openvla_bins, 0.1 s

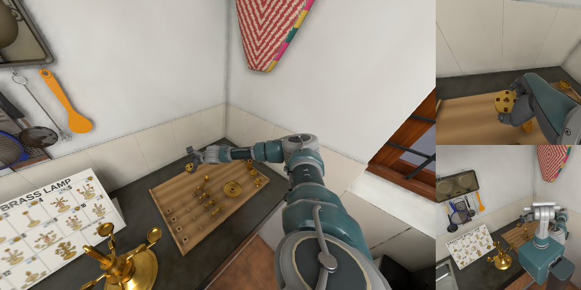R -142 118 784, -50 73 47, -16 -61 78, 35, tips 14 12 125, 14 80 125, 6 45 63, -10 42 56, -22 42 51. Base. Head -40 38. Camera 701, 0 -79 -62

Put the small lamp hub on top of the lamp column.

121 129 106 129 118 120 54 128 128 128 128 128 128 128 128 128 128 128 128 128 128 128 128 128 128 128 128
